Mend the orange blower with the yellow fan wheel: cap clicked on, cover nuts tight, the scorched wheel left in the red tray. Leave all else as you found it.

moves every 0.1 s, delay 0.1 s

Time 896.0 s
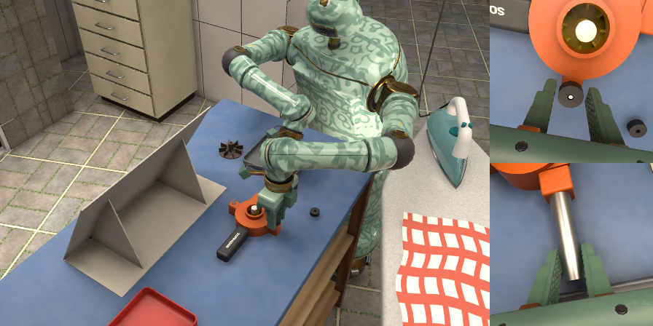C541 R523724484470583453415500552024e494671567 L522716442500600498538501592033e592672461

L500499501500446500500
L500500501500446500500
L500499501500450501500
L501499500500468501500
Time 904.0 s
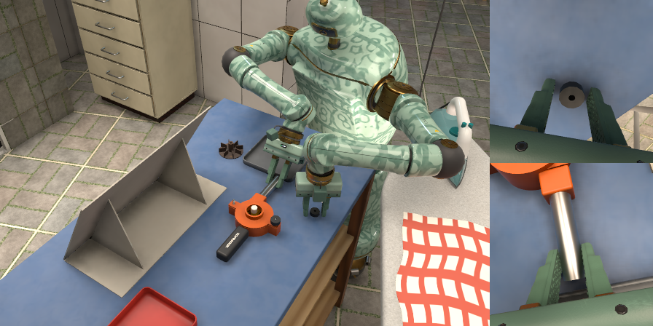C541 R522724484470583453415500553024e494671566 L548725457501600498600499499035e621675458

hold
hold
hold
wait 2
L500487500500495500500
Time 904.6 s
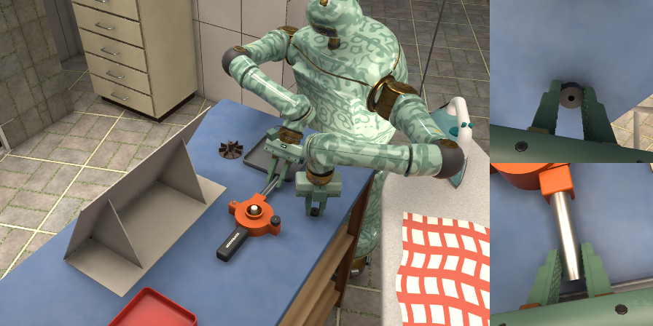C541 R522724484470583453415500553024e494671567 L548724457501600498600499499023e621675458

L498473500500486501500
L489464501500472501500
L478463501500459500500
L465470502500452500500
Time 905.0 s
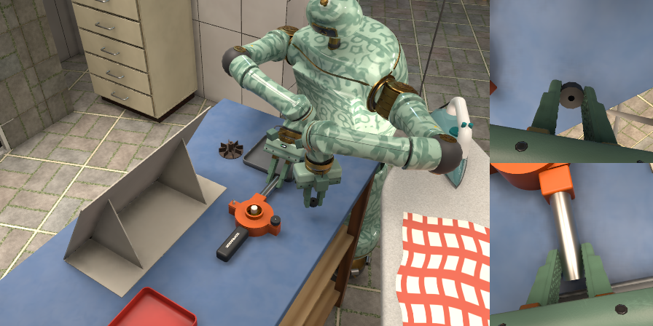C541 R523724484470583453415500553024e494671566 L544711457500600498593500537023e615670458

L456479502499450500500
L452490502499451501500
L450496502499451501500
L450499502499451501500
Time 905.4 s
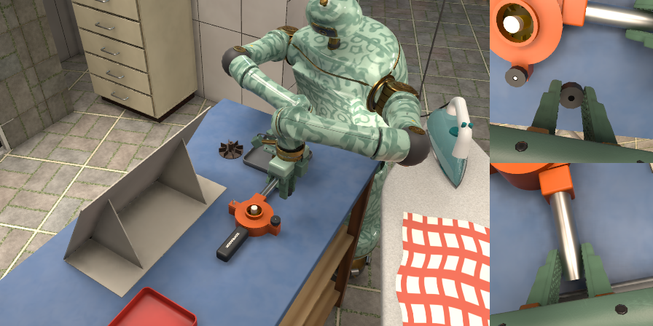C541 R523724484470583453415500553024e494671567 L524706458501600499544501590023e594668461

L450500502499451502500
L451501502499452502500
L454501502499455501500
L461501502499462501500
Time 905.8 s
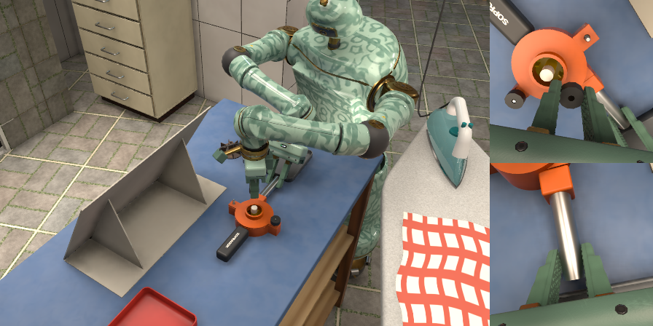C541 R523724484470583453415500552024e495671566 L501706458502600499469501595023e572668471

L470500501499471502500
L484500500499484501500
L495500500
hold
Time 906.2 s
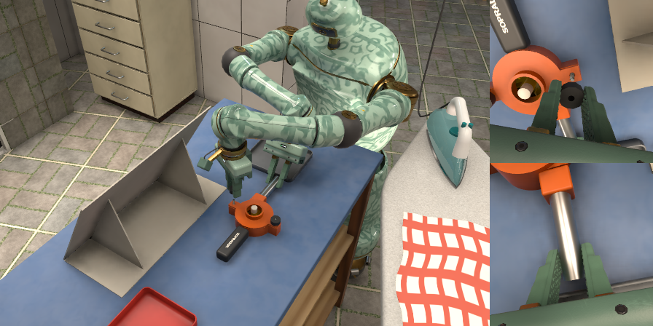C541 R522724484471583453415500552024e494671566 L495706459501600499451502587023e563669478

L501500500500500501500
hold
hold
L500506501
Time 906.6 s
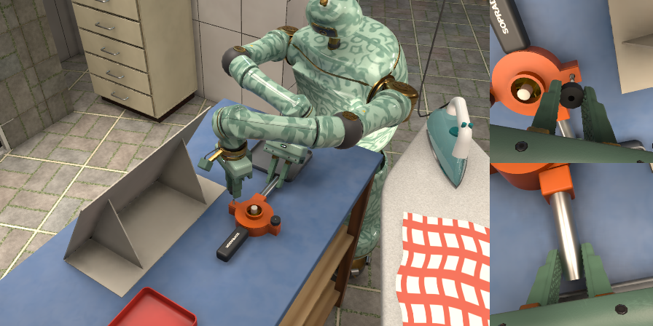C541 R522724484470583453415500552024e494671567 L495706458500600499451501587023e563669477

L500513501
L500514501
L500509501
L500508501
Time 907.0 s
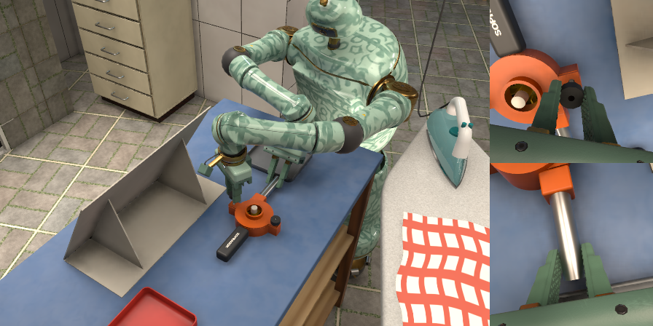C541 R522724484470583453415500552024e494671567 L495711459500600499451501587023e564672476

L501508501
L501505500
hold
hold
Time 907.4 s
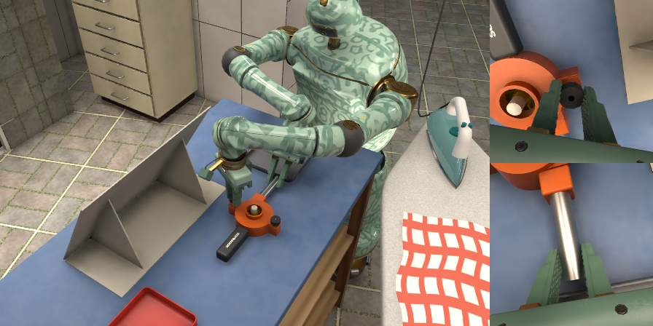C541 R522724484470583453415500552024e494671567 L495714459500600499451501587023e564674475

hold
L500503501
L500505501499504500500
L501504500500523500500
L501501501500544500500
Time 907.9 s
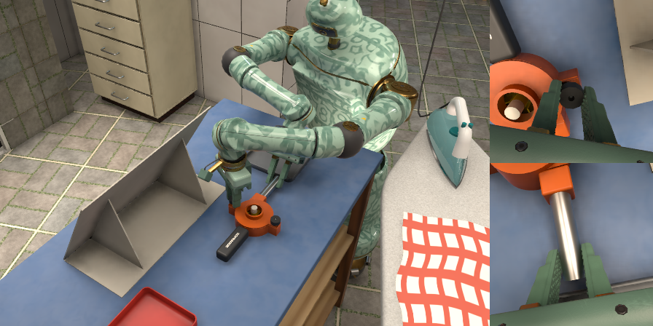C541 R523724484470583453415499553024e495671566 L495715459500600499463501593023e565674475

L501500501500554499500
L501500501500556499500
L501500501500557499500
L501500501500557499500
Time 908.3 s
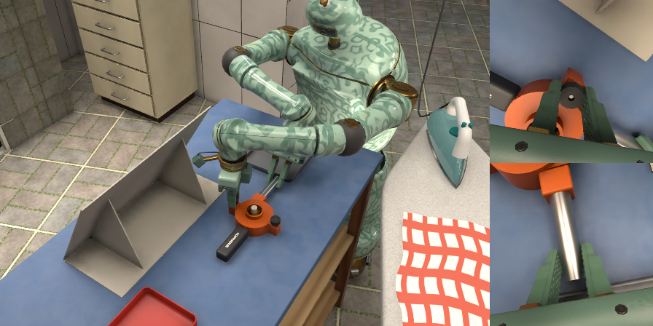C541 R523724484470583453415499553024e495671566 L495715459500600499541501591023e565672475

L501500501500557499500
L501500501499556499500
L501500501499556499500
L501500500500556499500
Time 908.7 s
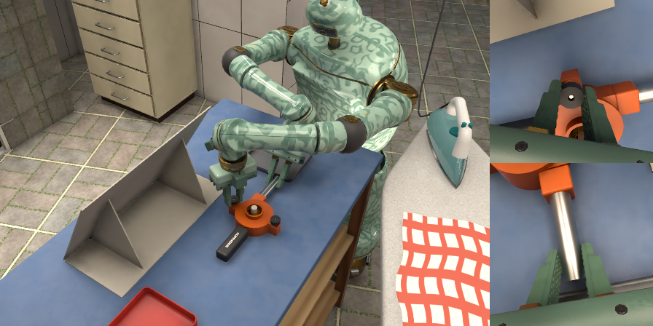C541 R523724484470583453415500553024e495671566 L495715459500600499598501521023e566670475

L501500500500556499500
L501500501499557499500
L501501501499557499500
L501501501499556499500
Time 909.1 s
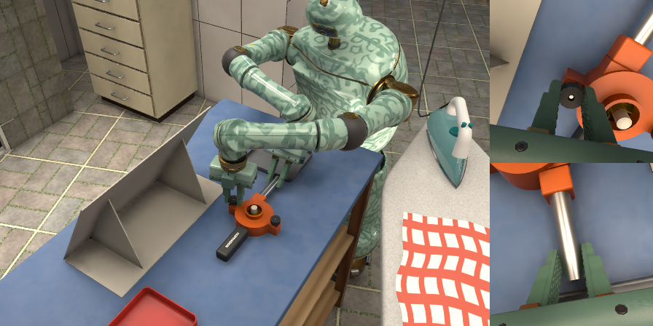C541 R523724484470583453415500553024e495671566 L495715459499600499587500450023e566668475

L501501501499556499500
L501501501499556499500
L501501501500556499500
L501501501499556499500
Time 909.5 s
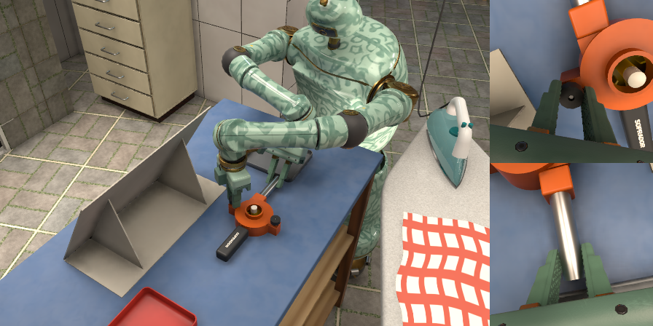C541 R523724484470583453415500553024e494671567 L495715459500600499523499403023e566667476

L501501501499557499500
L501501501500557499500
L501501501500556499500
L501501501500556499500
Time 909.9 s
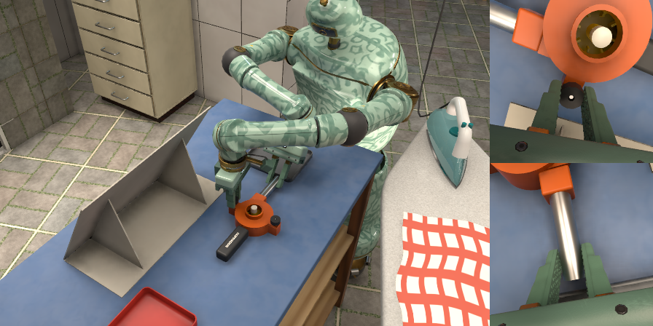C541 R523724484470583453415499553024e495671566 L495715458500600499435499424023e566665476

L501501501500556499500
L501501501500553499510
L501501501500533499500
L500499501499509499500
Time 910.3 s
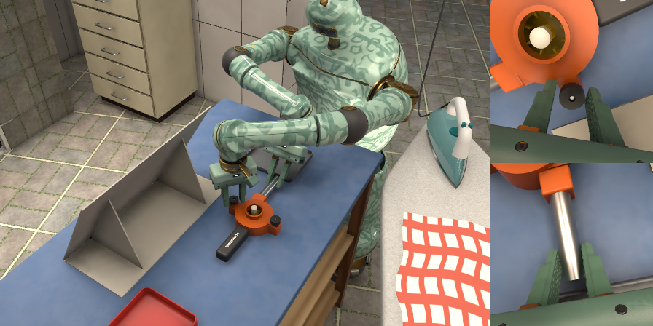C541 R523724484470583453415499553024e495671566 L495716459500600499404500473033e566665477

L500498501499480500500
L500499501500458500500
L501500500500447501500
L501499500500445501500
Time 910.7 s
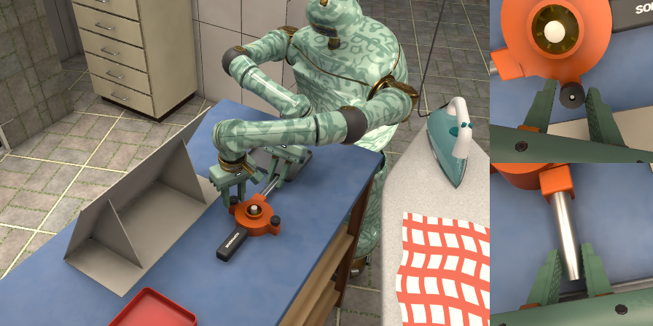C541 R522724484470583453415499553024e495671566 L495716459500600498428499431033e565665477

L501499500500445500500
L500499500500446500500e499507499
L500499501499446500500
L501499501499446501500
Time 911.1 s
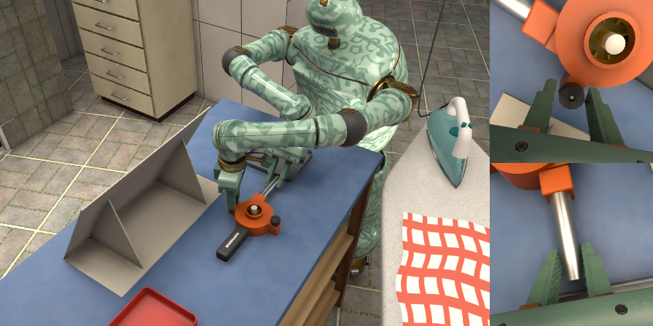C541 R522724484470583453415499552024e495671566 L495716459501600499499499400033e565667476

L501499501499446501500
L501499500500446500500
L500499500500446500500
L500500500499446500500
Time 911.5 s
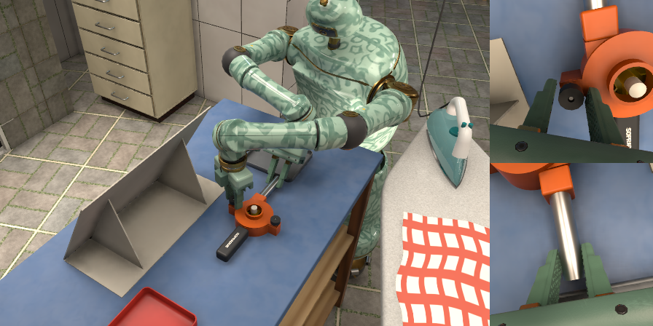C541 R522724484470583453415499553024e495671566 L495716458500600498571499430033e565668476

L500500501499446501500
L500499501500446501500
L501499501500446501500
L501499501500446500500
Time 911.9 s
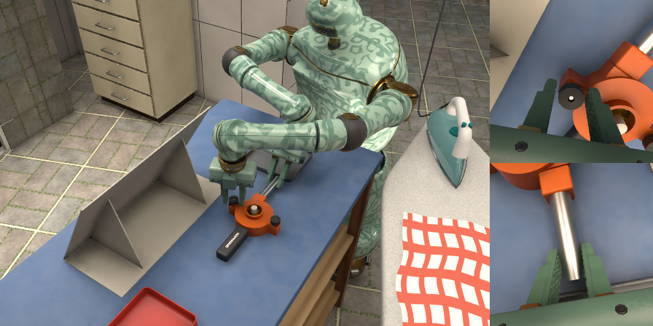C541 R522724484470583453415499553024e495671566 L495716459500600498600500502033e566669475

L500499500500446500500
L500499500500446500500
L501499501499446500500
L501499501499446501500
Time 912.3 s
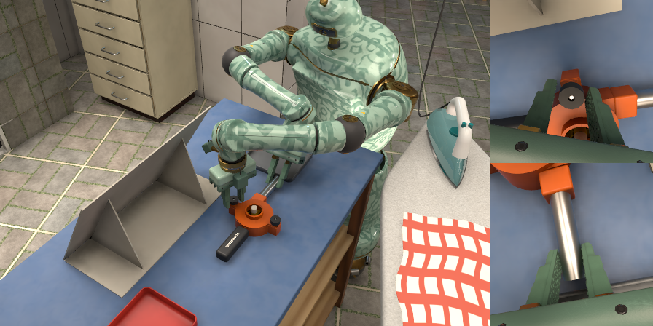C541 R522724484470583453415499552024e495671566 L495716459501600498569501572033e565671475

L500499501500446501500
L500499500500445501500
L500500501500446500500
L501500501500450500500
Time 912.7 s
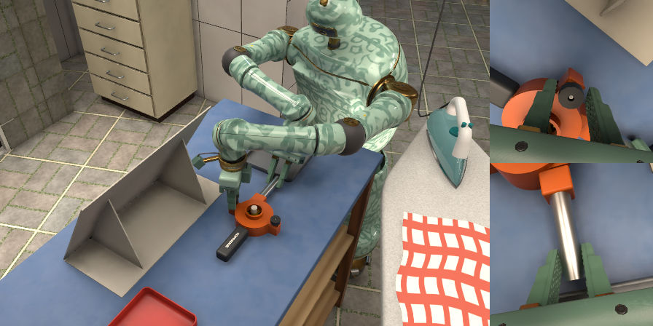C541 R522724484470583453415499552024e495671566 L495716459500600498496502600033e565673475

L501499500500468500500
hold
hold
L500499501500500501467
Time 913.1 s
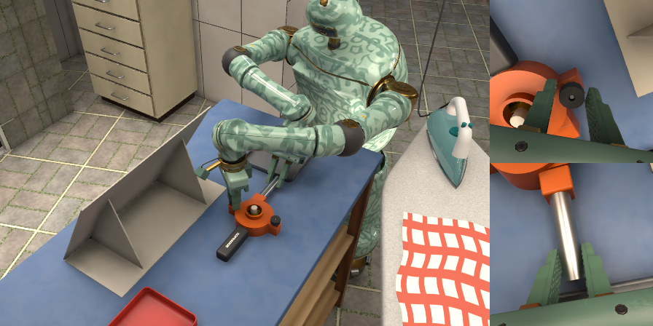C541 R522724484470583453415499552024e495671566 L495716459501600498468502595032e565673475

hold
hold
hold
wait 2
L500499501500523500500
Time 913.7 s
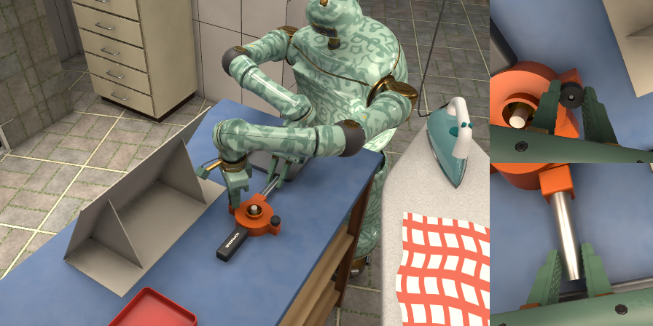C541 R522724484470583453415499552024e495671566 L495716459500600498468502595024e565673475

L500499501500546499500
L501499501500556499500
L501499501500557499500
L501500501500557499500
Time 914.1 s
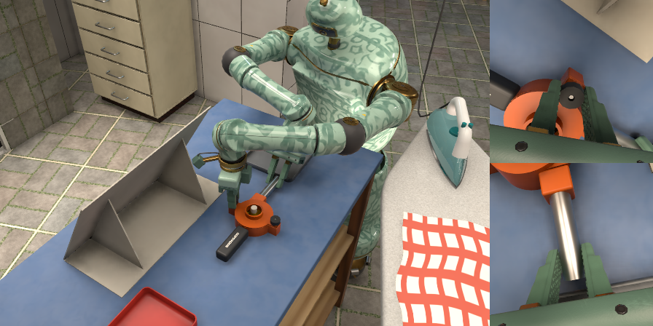C541 R522724484470583453415499553024e495671566 L495716459500600498540502592024e565671475

L501500501500556499500
L501500501500556499500
L501500501500556499500
L501500501500556499500
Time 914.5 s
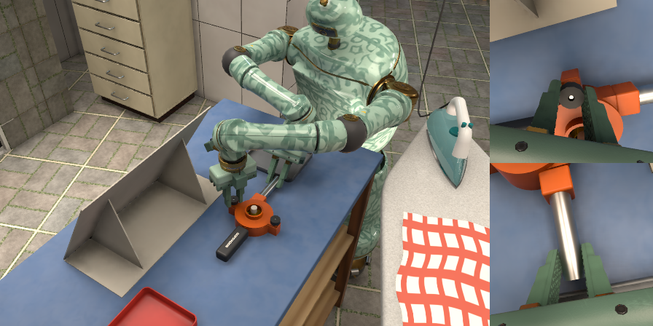C541 R522724484470583453415499553024e495671566 L495716459500600498595501532024e566669475

L501500501500556499500
L501500501500557498500
L501500501500557498500
L501500501500556499500
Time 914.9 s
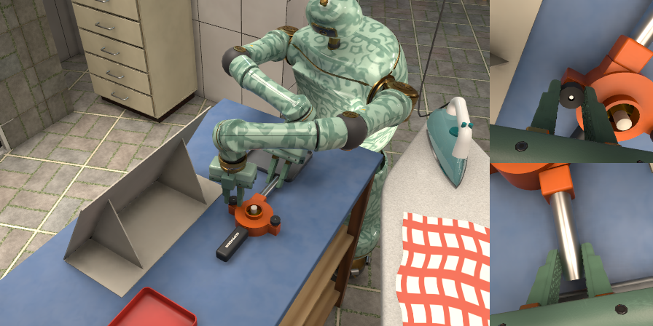C541 R522724484470583453415500553024e495671566 L495716459500600498582499443024e565668476

L501500501500556499500e500502500
L501500501500557499500
L501500501500557499500
L501500501500557499500
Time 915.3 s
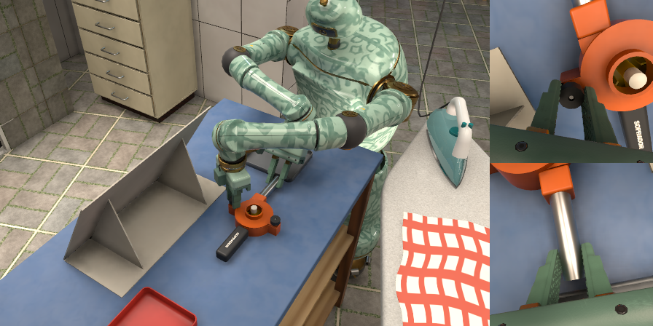C541 R522724484470583453415499553024e495671566 L495716459500600498524499403024e565667476

L501500501500556499500
L501500501500557500500
L501500501500556500500
L501500501500556499500
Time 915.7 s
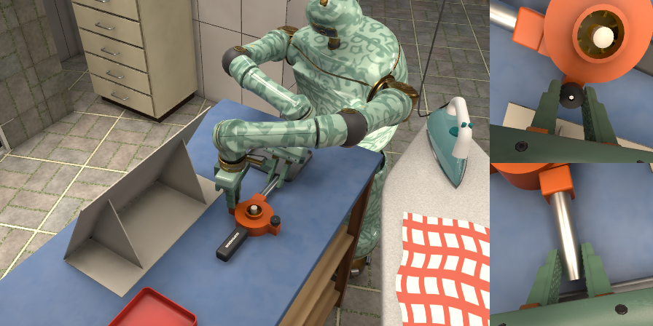C541 R523724484470583453415499553024e495671566 L495716459500600498444498417024e566666476

L501500501500556499500
L501500501500557499500
L501500501501553499510
L501500501501533499509
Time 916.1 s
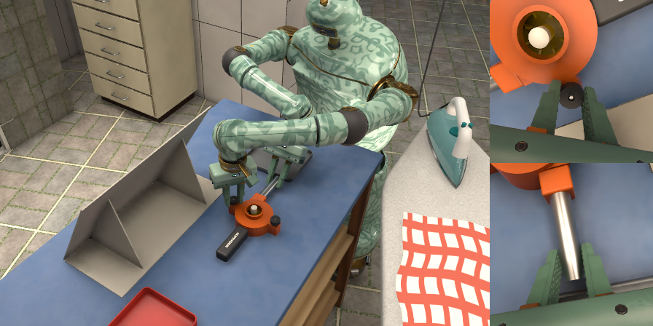C541 R522724484470583453415499553024e495671566 L495716459500600499401500490034e566665477

L501500500500512499500
hold
L501499501500496500500
L500499501500478500500
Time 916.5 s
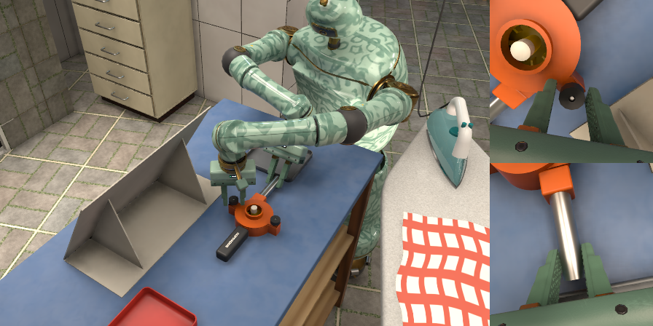C541 R522724484470583453415499553024e495671566 L495716459500600499400500492033e565665477

L500499500499458500500
L500499500499448500500
L501499501499446501500
L501499501499445501500
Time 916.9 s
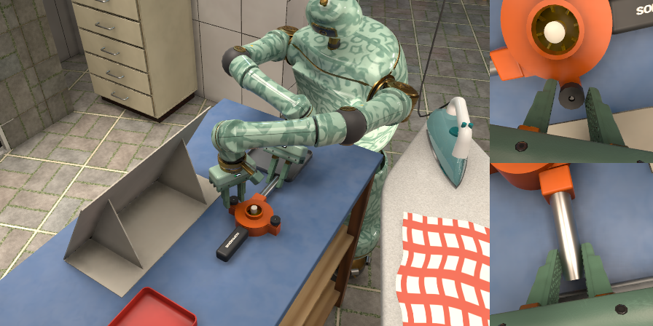C541 R522724484470583453415499553024e495671566 L495716459501600498428499430033e565665477

L501499500500446501500
L500499500500446501500
L500499500500446501500
L500499501499446500500
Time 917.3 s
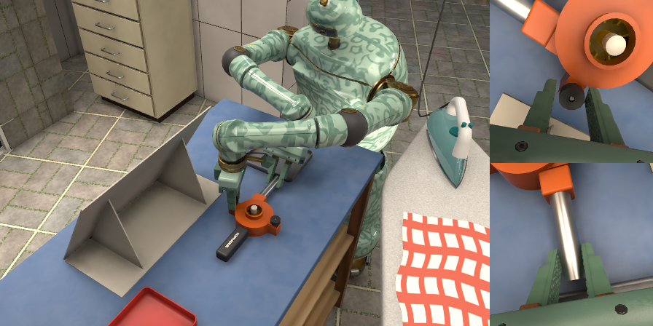C541 R522724484470583453415499553024e495671566 L495716459500600498499498400033e566666476

L501499501500445500500
L501499501500445501500
L501499500499446501500
L500499500499446500500
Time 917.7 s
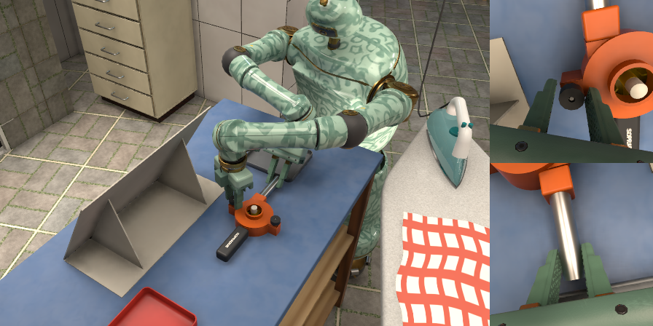C541 R522724484470583453415499553024e495671566 L495716459500600498571499430033e566667476

L500499501500446500500
L500499501500446501500e499508498
L501500500499446501500
L501500500500446500500
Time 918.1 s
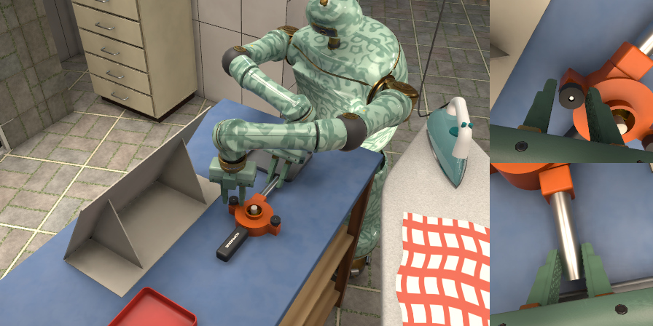C541 R523724484470583453415499553024e495671566 L495716459500600498600500502033e566670475

L500499501500446500500
L500499501500446500500
L501499501500446501500
L501499500500446501500
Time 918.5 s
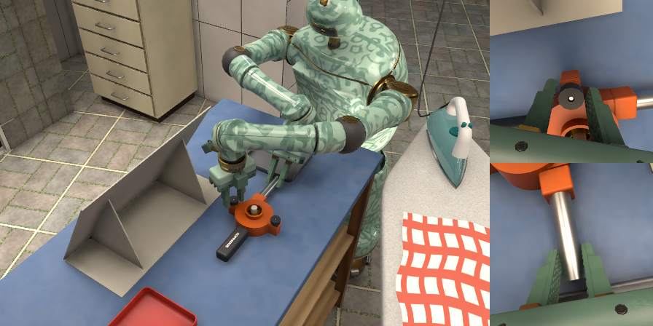C541 R522724484470583453415499552024e495671567 L495716459500600498569501573033e565671475

L501499500500445500500
L500499501500446500500
L500499501499450500500
L500499501499468500500
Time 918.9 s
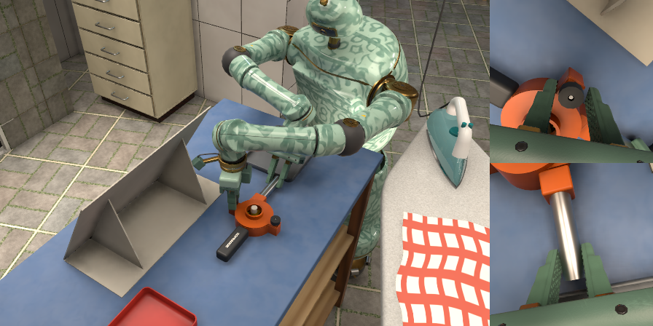C541 R522724484470583453415499552024e495671567 L495716459501600498498502600033e565673475

L501500501500487500500
hold
L501499500500501501467
hold
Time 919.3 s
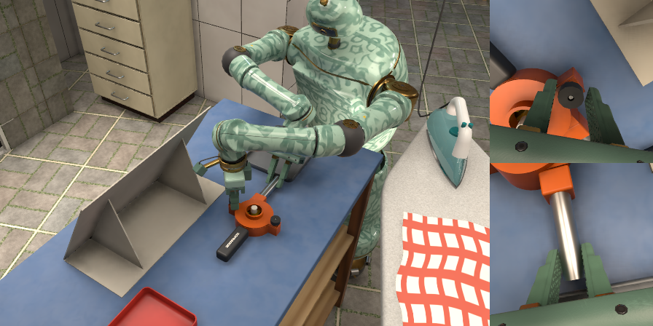C541 R522724484470583453415499552024e495671567 L495716459500600498487502599025e565673475

L500499500500500500500
L500499501
hold
hold
L500499501500523500500
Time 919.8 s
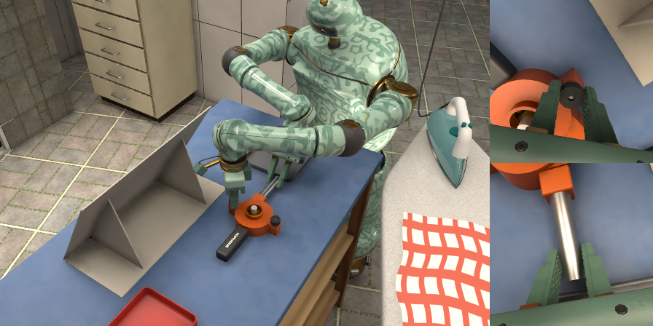C541 R522724484470583453415499553024e495671567 L495716459500600498487502599024e565673475

L501499501500545499500
L501499501500554499500
L501499501500554499500
L501500501500555499500
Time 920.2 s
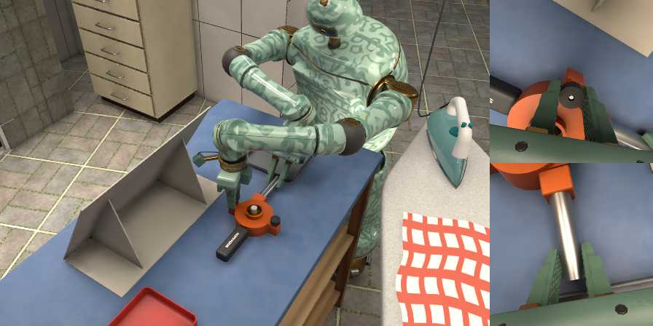C541 R522724484470583453415499553024e495671566 L495716458500600498547502588024e566671475

L501500501500555499500
L501500501500555499500
L501500501500555498500
L501500501500555498500
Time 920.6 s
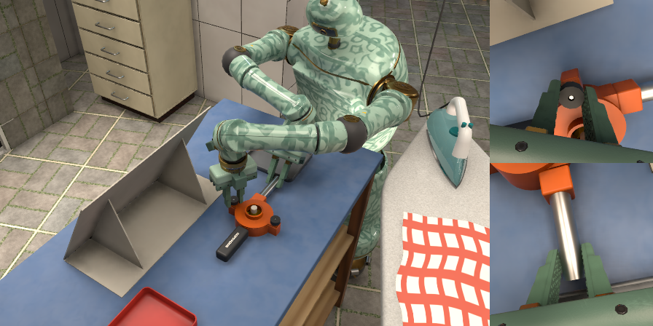C541 R522724484470583453415499553024e495671567 L495716458499600498596501527024e566669475

L501500502500554499500
L501500502500554499500
L501500501500555498500
L501500501500555498500
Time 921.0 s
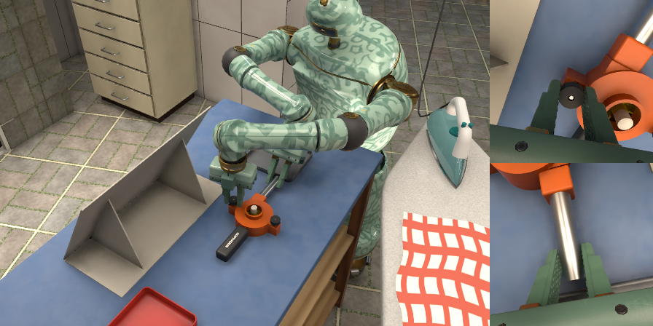C541 R522724484470583453415500553024e495671567 L495716458499600498587500450024e566668476

L501500501500555499500
L501500501500555499500
L501500501500555499500
L501500501500554499500
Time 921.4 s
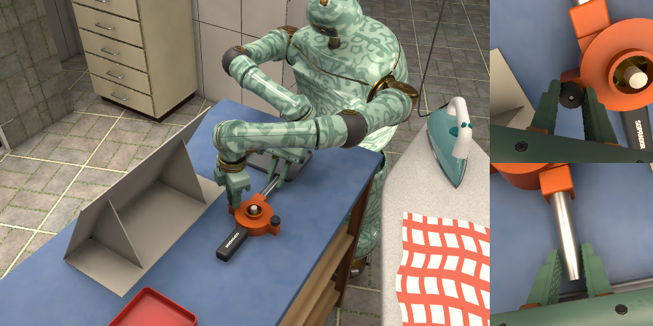C541 R522724484470583453415500553024e495671567 L495716458500600499524499403024e565666476

L501500501500555499500
L501500501500555499500
L501500501500555499500
L501500501500554499500
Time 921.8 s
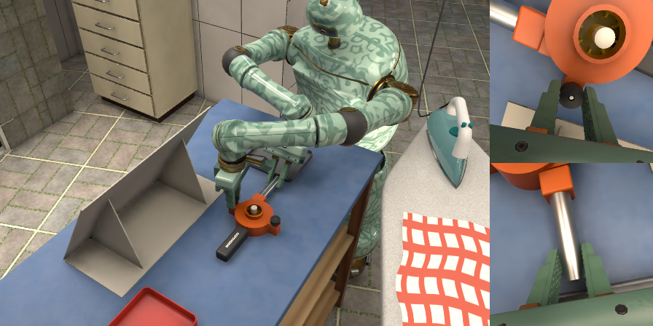C541 R522724484470583453415499553024e495671566 L495716459500600498446499416024e565665477

L501500501500555499500
L501500501500555499500
L501500501500555499500
L501500501500555499500
